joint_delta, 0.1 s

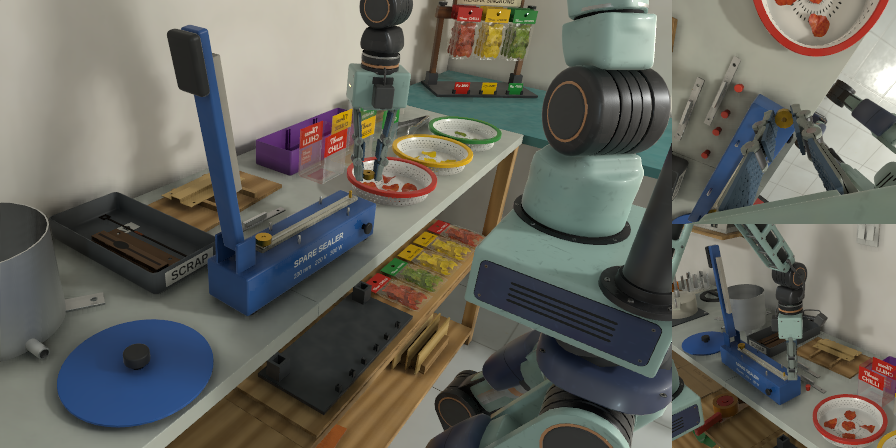R joints 40 20 30 127 -18 36 -131, 395 -88 904, 1 -1 -100, -72 -70 0, 22. Torso joints 344. Base. Camera -65 735 1307, 47 -74 -49, -82 -57 7

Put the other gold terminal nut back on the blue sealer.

R535498574508471516293494 B500500500
